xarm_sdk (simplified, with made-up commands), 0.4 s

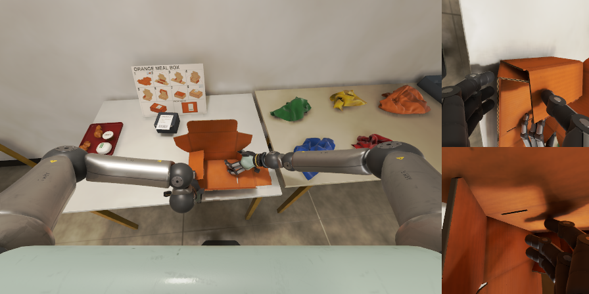R 567 -52 38, 34 75 -57, -93 37 -6, 43, tips 0 -39 145, 23 49 146, 0 22 146, -23 22 146. L 407 115 86, 54 1 -84, 84 3 54, 67, tips 0 47 145, 23 -38 147, 0 -38 147, -23 -38 147. Base. Head 0 54. Camera 123 -1 776, 58 0 -81, 0 -100 0
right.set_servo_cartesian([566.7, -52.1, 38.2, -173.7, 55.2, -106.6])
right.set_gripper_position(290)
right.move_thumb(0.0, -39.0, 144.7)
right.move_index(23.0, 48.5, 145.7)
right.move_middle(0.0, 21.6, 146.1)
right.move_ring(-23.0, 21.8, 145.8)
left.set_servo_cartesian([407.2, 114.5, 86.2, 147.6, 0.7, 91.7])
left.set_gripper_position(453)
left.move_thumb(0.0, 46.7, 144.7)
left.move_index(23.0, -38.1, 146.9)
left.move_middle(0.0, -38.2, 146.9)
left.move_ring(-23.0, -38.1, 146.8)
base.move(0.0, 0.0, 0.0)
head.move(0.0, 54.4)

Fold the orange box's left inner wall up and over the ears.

right.set_servo_cartesian([563.9, -54.0, 26.4, -170.9, 54.7, -104.9])
right.set_gripper_position(303)
right.move_thumb(0.0, -37.7, 144.7)
right.move_index(23.0, 37.0, 146.7)
right.move_middle(0.0, 24.5, 146.1)
right.move_ring(-23.0, 24.3, 145.8)
left.set_servo_cartesian([417.7, 113.9, 85.5, 148.8, 0.7, 92.3])
left.set_gripper_position(390)
left.move_thumb(0.0, 41.4, 144.4)
left.move_index(23.0, -33.8, 146.0)
left.move_middle(0.0, -33.0, 146.0)
left.move_ring(-23.0, -33.3, 145.9)
